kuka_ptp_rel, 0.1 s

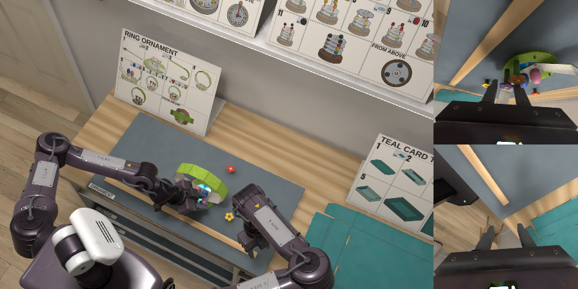R joints 110 46 -126 113 -80 5 -88, 396 -278 927, -13 -22 -97, 87 -50 0, 50. L joints 70 35 -101 106 -30 -29 90, 479 -30 860, 40 -48 -78, 77 64 0, 35. Torso joints 757. Base. Camera -43 -370 2398, 43 23 -87, 46 -89 -1

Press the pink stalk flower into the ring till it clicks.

L: PTP_REL {A1 0.57, A2 1.41, A3 0.50, A4 2.03, A5 -1.10, A6 -0.25, A7 0.75}
